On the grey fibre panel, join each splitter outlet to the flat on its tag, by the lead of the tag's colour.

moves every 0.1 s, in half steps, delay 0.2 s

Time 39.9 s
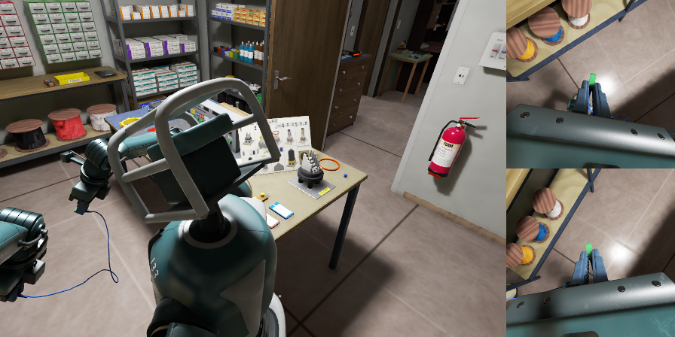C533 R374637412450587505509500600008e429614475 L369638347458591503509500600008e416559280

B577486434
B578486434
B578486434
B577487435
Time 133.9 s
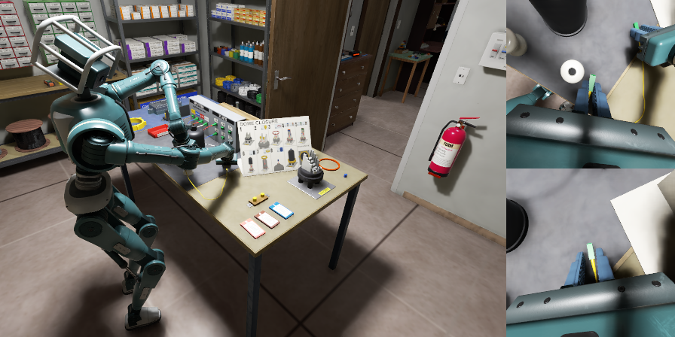C533 R467716590495583556600500508019e435645497 L424689566515594530589500455008e391591604

hold
hold
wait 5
R495494493 L495496496
R489486488 L491490492
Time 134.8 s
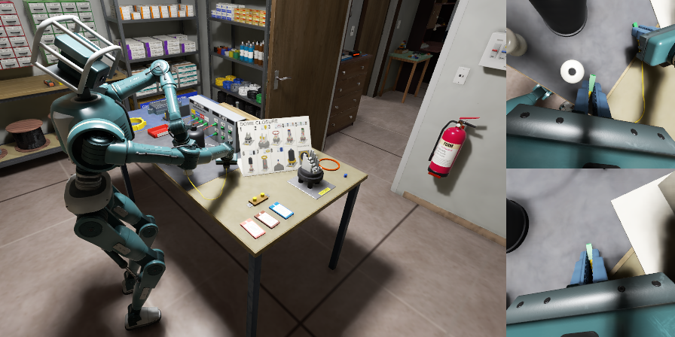C533 R467716590495583556600500508008e435645498 L424689566515594530589500455008e391591604

R480472478498502499500 L483482486
R469460466497506500500 L476474482500502500500
R459440452495516503500 L469464487500506500500
R454424440492524503500 L467454498500510500500
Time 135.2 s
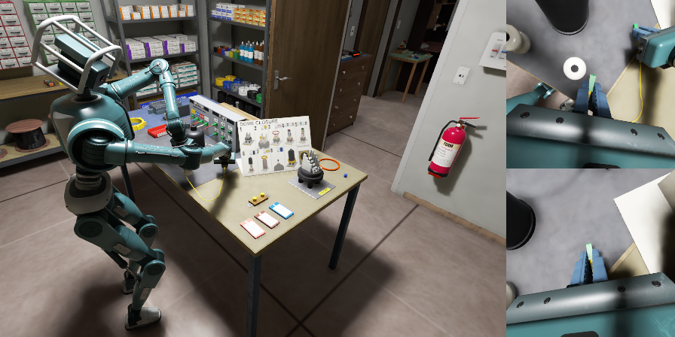C533 R464712587497583555600499507008e439642492 L422686564515594530589500455008e390590603

R453412431489534504500 L469446518500516500500
R454408427486542504500 L471440533500522500500
R457402424487550502500 L473436550500526500500
R458398422490552502500 L474432562501530498500e409462573
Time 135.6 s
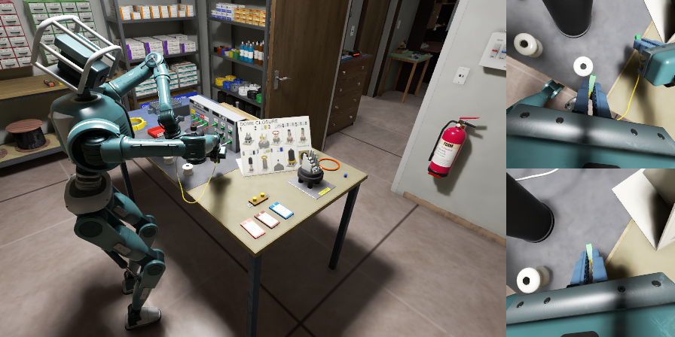C533 R455696574506586551599501487008e446623479 L415676565518594528585500447008e385583607

R458394422493554499500 L476430569501532498500e397468575
R458394422494556498500 L476430569501532498500e388480573
R460394421495556496500 L476430569503532497500e383494569
R460394421498556496500 L476432569504532495500e379508565
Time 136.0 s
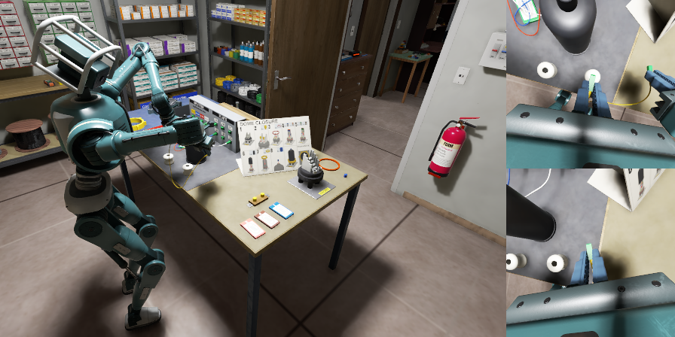C533 R446675558523588541588500452008e445602468 L410662578525594524571499430008e367576621

R461394422502554494500 L477432567504532495500
R461398425504554493500 L475432566505532497500
R466408432505548491500 L479440558505528497500
R471422441505540491500 L484450550505522497500
